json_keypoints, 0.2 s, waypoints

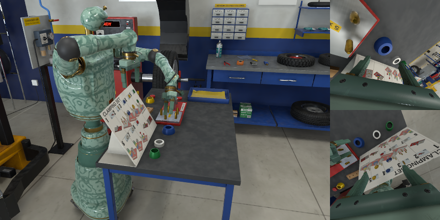R 380 -220 339, 0 0 -100, -26 -97 0, 95. L 528 -46 109, 0 -53 -85, 54 -71 45, 80. Base. Camera 817 -1324 723, -21 88 -41, 97 23 -1
{"right": {"points": [380.0, -219.4, 459.4, 394.6, -164.4, 339.2, 364.6, -275.3, 339.6]}, "left": {"points": [527.3, 17.4, 210.3, 554.7, -81.9, 131.0, 500.9, -10.5, 86.1]}, "base": [0.0, 0.0, 0.000]}

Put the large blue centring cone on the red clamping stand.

{"right": {"points": [379.7, -219.1, 459.6, 394.4, -164.1, 339.3, 364.4, -275.0, 339.8]}, "left": {"points": [529.8, 11.2, 204.6, 569.2, -85.0, 124.2, 491.2, -23.7, 83.9]}, "base": [0.3, 0.0, 0.000]}
